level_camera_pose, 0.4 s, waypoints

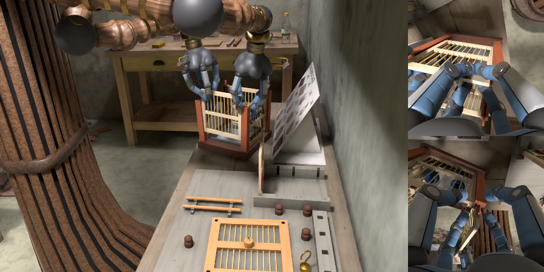R 127 445 1165, -12 99 7, -83 -6 -55, 49, tips 0 -34 179, 34 0 179, 0 35 179, -34 0 179. L -18 443 1245, 19 98 -11, -95 15 -27, 0, tips 0 7 178, 5 -1 176, -1 -8 177, -9 -7 174. Camera 673, -3 44 90, 100 7 0
R532611541488599507417494445049t500500500i500500500m500500500r500500500 L496611561519598489405515473000t500500500i500500500m500500500r500500500

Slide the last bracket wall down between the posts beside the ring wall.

R532611541488599507417494445048i501501500m500499500r499500500 L496610561519598489405515474000t500470477i463501466m501539465r533506472
